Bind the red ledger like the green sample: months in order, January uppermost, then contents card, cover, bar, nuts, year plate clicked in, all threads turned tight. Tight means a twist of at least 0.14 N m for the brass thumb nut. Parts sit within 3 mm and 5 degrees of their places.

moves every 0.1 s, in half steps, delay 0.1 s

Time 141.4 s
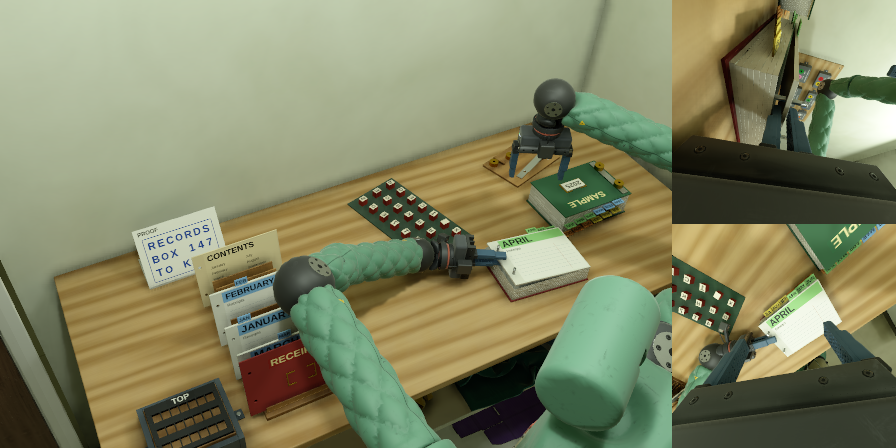C544 R619784583500600500600500491102e731768541 L605830560600505499505400502009e490754475

Le557458520
hold
hold
hold
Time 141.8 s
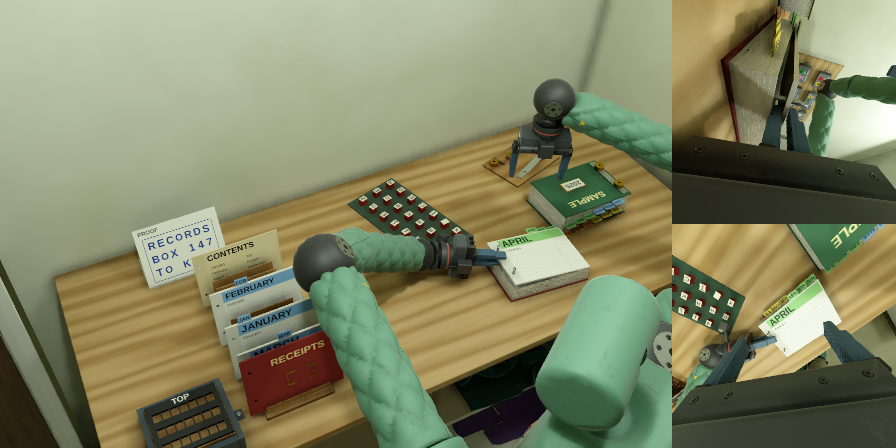C544 R619784583500600500600500491102e731768541 L605830560600505499505400502009e496747477

hold
hold
L479496489e486516496
L458494482500500500506e459526485
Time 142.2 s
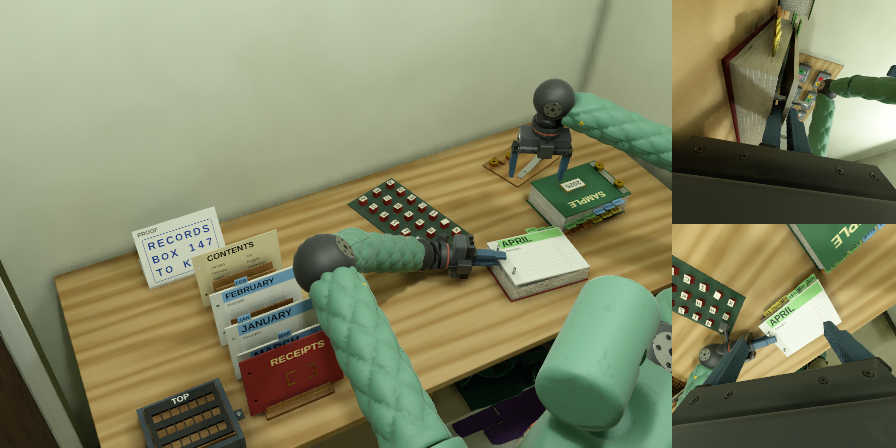C544 R619784583500600500600500491102e731768541 L604830560600505499505400502009e494747476

L444488478e443528476
L447478475502500501500e441522470
L451460473506500502500e435514464
L452442469511500505500e437494458
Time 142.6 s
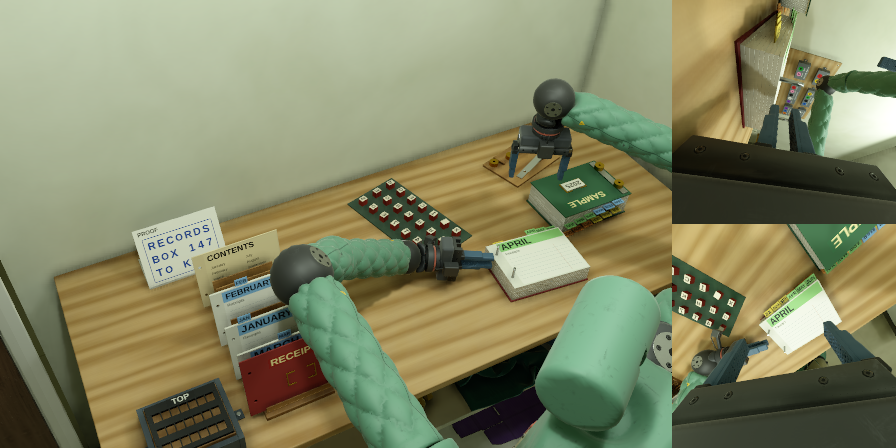C544 R619784583500600500600500491102e731768541 L593827556600506499506400502015e479749469

L440432462515500506500e444464452
L429434452517500505500e447448445
L420436448519500506500e449446441
L412440445521500507500e446448433
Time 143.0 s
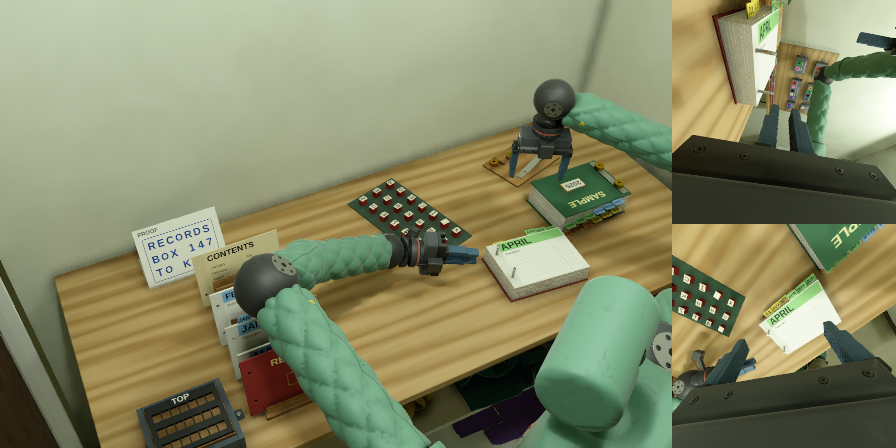C544 R619784583500600500600500491102e731768541 L580814548600510501510401491015e466738455

L411444445523500508500e447452430
L413448444522500509500e452456429
L413450444520500509500e453458426
L411452443521500507500e455462422
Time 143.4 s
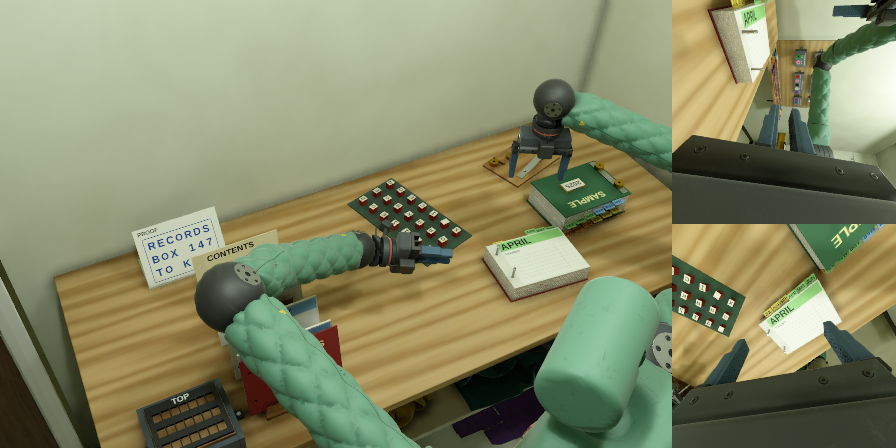C544 R619784583500600500600500491102e731768541 L562803536599516503516404475015e454726437

L410456442523500508500e458468421
L408456441522500509500e459470417
L408458441522500509500e462474416
L410462442523500508500
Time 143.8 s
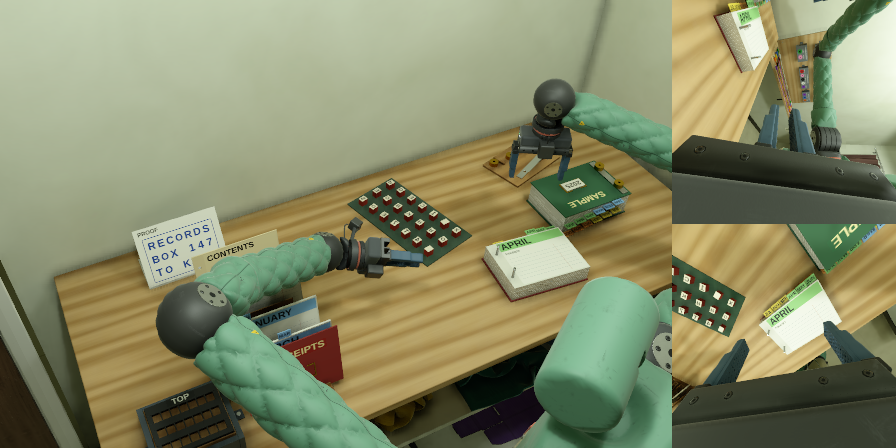C544 R619784583500600500600500491102e731768541 L542794525598521507522411461015e444718417

L408464441523502508500e449512406
L406466440522500509500
L404468440522500509500
L406468440523500508500
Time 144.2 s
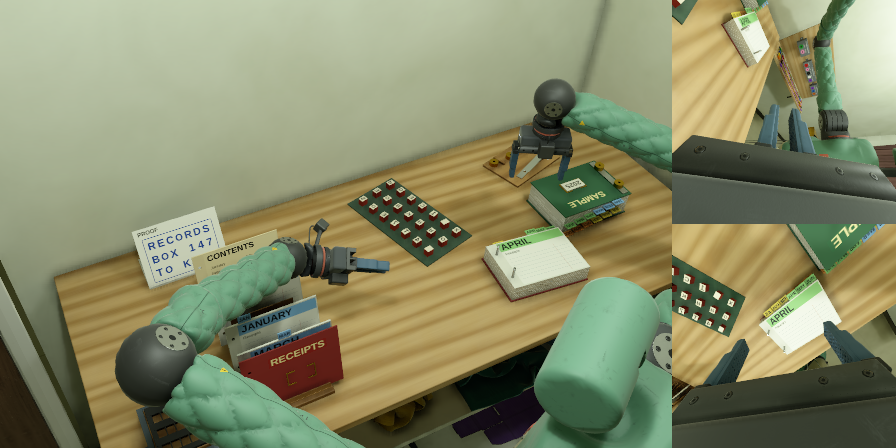C544 R619784583500600500600500491102e731768541 L523788513596525512528420447015e434718394

L408472441523500508500e463532408
L406476440525500508500
L402482439524500510500
L404484440522500509500e482520419
